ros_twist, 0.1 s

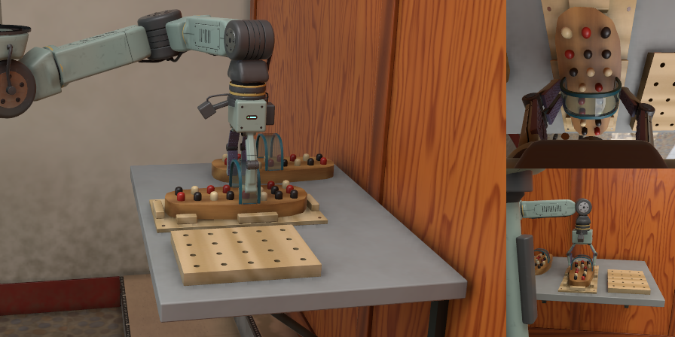R 672 -179 68, -1 -1 -100, 6 -100 1, 94. Camera 483 -1427 465, 15 95 -29, 99 -15 3

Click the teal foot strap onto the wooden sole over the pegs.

twist: {linear: {x: 0.001, y: -0.001, z: -0.021}, angular: {x: 0.00, y: 0.00, z: 0.00}}
gripper: {position: 0.085}
